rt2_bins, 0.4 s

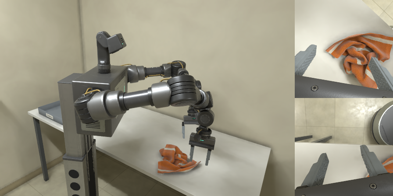R 547 -174 232, -5 -21 -98, -97 23 0, 61. L 542 75 211, 8 -33 -94, -100 -3 -8, 99. Base. Camera 389 -1014 850, -11 93 -36, 99 13 4

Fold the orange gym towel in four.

0 111 145 123 138 128 169 114 131 128 122 144 129 113 50 128 128 128
